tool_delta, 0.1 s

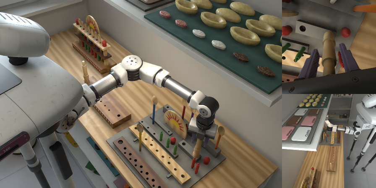R 263 964 706, 0 100 0, 93 0 -38, 42. Base. Camera 1101, 0 69 72, 100 0 0

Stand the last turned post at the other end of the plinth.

R500500500500500500460 B500500500
